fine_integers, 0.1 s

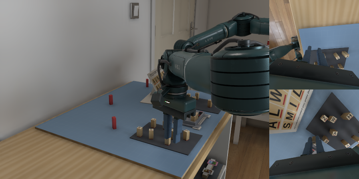R 515 -99 852, 0 0 -100, -64 -77 0, 13. L 394 274 879, 0 0 -100, 95 -31 0, 21. Base. Camera 152 860 1222, 50 -81 -31, -85 -52 -1
51511,-9939,85198,29530,-10683,67,1282,39354,27389,87882,25405,18436,64,2080,0,0,0

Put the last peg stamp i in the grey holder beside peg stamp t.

50052,-6604,86655,27044,-15988,5,0,39351,27399,87883,25403,18431,65,2080,2,-6,0
